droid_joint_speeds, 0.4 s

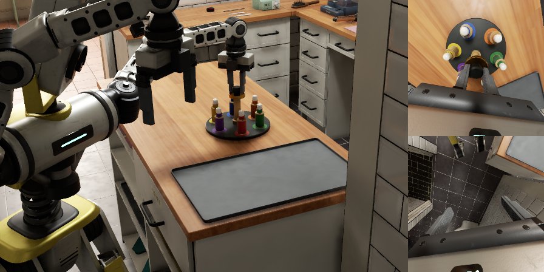R joints 152 -6 -131 51 -18 105 -137, 404 5 432, 0 0 -100, 0 100 0, 110. L joints 70 119 -77 52 101 -92 -144, 36 762 143, 0 0 -100, 98 20 0, 28. Torso joints 388. Base. Camera 1071 -747 848, -56 71 -43, 80 60 -5

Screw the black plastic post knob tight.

[0.00, 0.00, 0.00, 0.00, 0.00, 0.00, 0.00, 0.00, -0.02, 0.00, 0.01, 0.00, 0.02, 0.00, 0.47, 0.65, 0.000, 0.000, 0.000, 0.000]
